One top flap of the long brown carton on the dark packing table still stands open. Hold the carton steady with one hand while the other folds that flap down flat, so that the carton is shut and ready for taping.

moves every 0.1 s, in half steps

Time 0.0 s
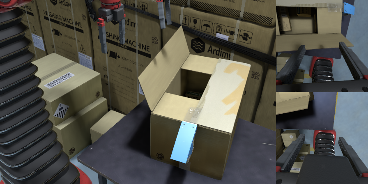C534 R477617494500600500437500422080e428555487 L525615534512596475467481408080e479561581

R496498500500500500470 L496498500500500500460
R498510499501494498500 L504502500501492498460
R503530495500484496500e502508497 L519512503499482497460e506514487
R510562492503468492500e498508496 L540528509500464496500e508542477
R516592486502454489500e496506495 L556544512500448493460e508570465
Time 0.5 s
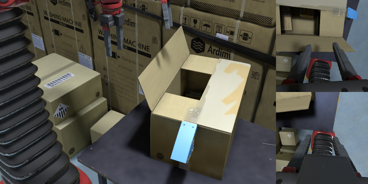C534 R478623493502600501446502416050e428556486 L529618535516596477478481404043e480563580

R519602486504448486500 L561550513500442488460e502584452
R518592487503454485500e490612479 L551544514500448488464e494592439
R513572491503462485500 L532538516500458488500e486590434
R510560492503468488500 L520532517499464490500e482580436
R509556489503472488500 L516532520498466492500e480566442
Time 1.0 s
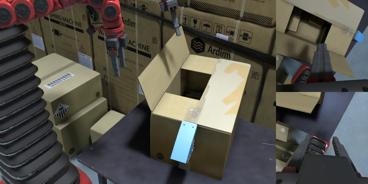C534 R482641491509599505474507404050e426572483 L539627538529594484509480402000e478580569

R512558493503472488500 L510530521499466490500e476562430
R514564497503470485500 L499532528498464489500e458568414
R515572495504468483500 L485538531499462487500e444570402
R517576492503466481500 L473540538497462486500e437566405
R524586492503464473500e485552479 L451538542495460485500e418558402
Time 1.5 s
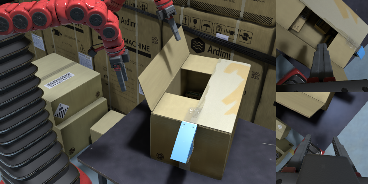C534 R486655489518598510496511401050e424581480 L539634544540591489531475408000e469594553

R530602493503462466500e485562476 L427536548494460484500e400550400
R534614496503466462500 L404540550495462485500
R538614496502472456500 L393544545498468489500
R543614496501480453500 L391554532498474492500
R550610499502484449500 L399564521498478492500
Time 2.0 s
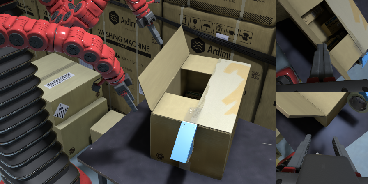C534 R494679489540590518521510403050e420596476 L520643552551586495549467419000e447602535

R548602502500488448500 L409578508499482494500e412592470
R548586502499492450500 L426580500499486497500
R541562503498496456500 L447570494499492497500
R529542502497498467500 L467552493e456554502
R516524501497500479500 L480534494500498500500
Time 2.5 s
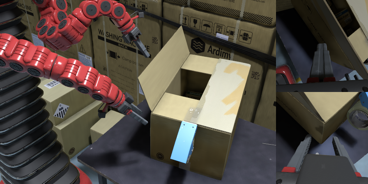C534 R503694489564574521529502404050e414620476 L507658552553585498554464424000e431617532

R504512500498500489500 L488516497
R501504498
hold
hold
hold
hold
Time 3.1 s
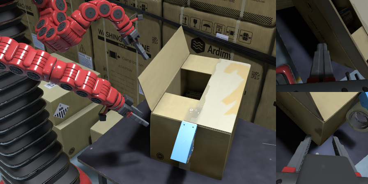C534 R504695489566572520529500404050e413624477 L506660552553585498554465424000e429619532

L497498501
R496496502 L497496501
R495494504 L496496502
hold
hold
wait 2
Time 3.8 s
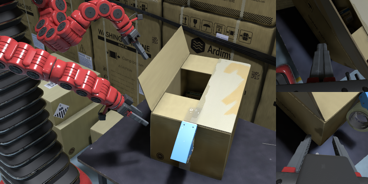C534 R503695489566572520529500404050e413623477 L506660552553585498554465424000e429619532

R515502507
R530506512
R541512517
R544512516
R539506513
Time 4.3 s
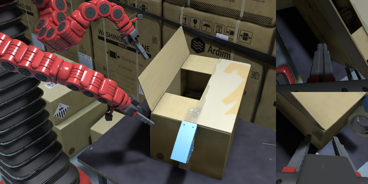C534 R510697492566572521529501404050e417629483 L506660552553585498554465424000e429619532

R529502514
R522494507499502497500
R513494506
hold
hold
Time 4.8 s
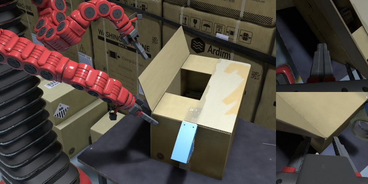C534 R513697493566572520529501404051e422629485 L506659552553585498554465424000e429619532

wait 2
L499498502
hold
L508498498498500499500
L525500490
L551498480499500497500
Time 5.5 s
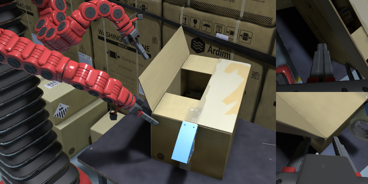C534 R514697493566572520529500404051e422629485 L507660551553585498554464424000e430619532

L575500472e558512513
L593494467
L601490465498500496500
L604486460499500494500
L604486457498500492500
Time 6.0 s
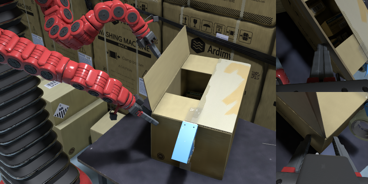C534 R514697493566572520529500404051e422629485 L525659544554584499554464424000e444620535

L604498457498500492500
L602512459
L597530460497502493500
L590548463498502492500
L581562466497502491500
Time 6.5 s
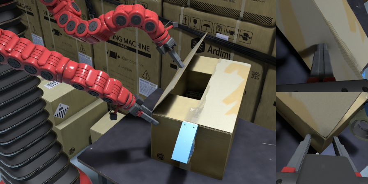C534 R514697493566572520529501404051e422629485 L546663535557582499553463424000e460620542

L569576470497500491500
L555580478495500492500
L540574485497500493500
L524562492497502493500
L512548496
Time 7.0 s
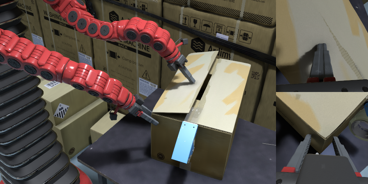C534 R514697493566572520529501404051e422629485 L557679530560580499551460424000e468626548

L507534497
L504524500498500496500
L503516499
L502510501
L500506500
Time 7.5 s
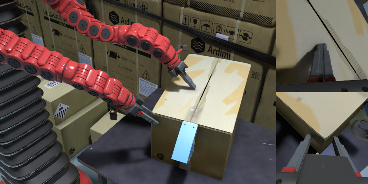C534 R514697493566572520529501404051e422629485 L558684530562578498550458424000e468629549

hold
hold
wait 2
Re502512508
Re496518514
Re495524518
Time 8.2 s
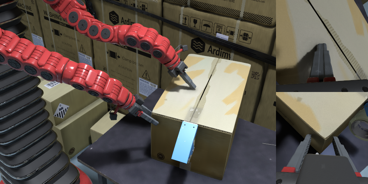C534 R514697493566572520529501404050e422631486 L558685530562578498550458424000e468629549

R499496502498500499530 L499496502500500500540
R485488497 L494478501500500500540
R465476492 L487452501502500501540
R436460481 L477416499500500500540
R415446474e434534541 L465390499500500500540
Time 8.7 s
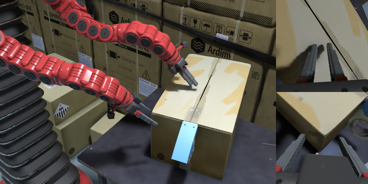C534 R510694492566572520529500404080e416638492 L557679530562579498550458424030e466627547

R408442469e440518538 L461382501500500500540
R415444469501502498500 L465388499500500500536e479448470
R434458474 L474414500e488454478
R453470481 L483436501
R474484488 L490464501
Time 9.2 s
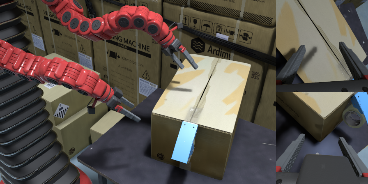C534 R494684486567571519528500404080e405641499 L551659530562579497550458425080e461619541

hold
R495494497 L496490500
hold
hold
R497498501
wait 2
R498498499
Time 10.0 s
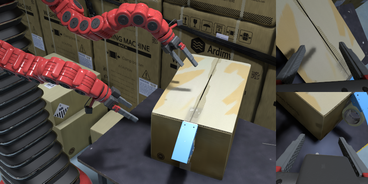C534 R493684486567572519528500404080e405641499 L550657530562579497550458424080e461617541

L498496499
hold
hold
hold
hold
hold
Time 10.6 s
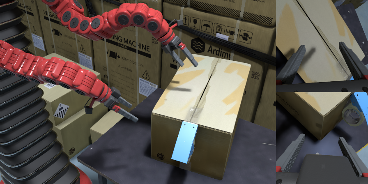C534 R493684486567572519528500404080e405641499 L551657530562579497550458424080e461617541

hold
hold
hold
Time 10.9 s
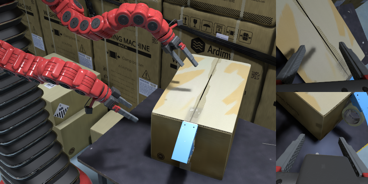C534 R493684486567572519528500404080e405641499 L551657530562579497550458424080e461617541

hold
hold
hold
hold
hold
hold
hold
hold
hold
hold
hold
hold
hold
hold
hold
hold
hold
hold
hold
hold
hold
hold
hold
hold
hold
hold
hold
hold
hold
hold
hold
hold
hold
hold
hold
hold
hold
hold
hold
hold
hold
hold
hold
hold
hold
hold
hold
hold
hold
hold
hold
hold
hold
hold
hold
hold
hold
hold
hold
hold
hold
hold
hold
hold
hold
hold
hold
hold
hold
hold
R497498501
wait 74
done
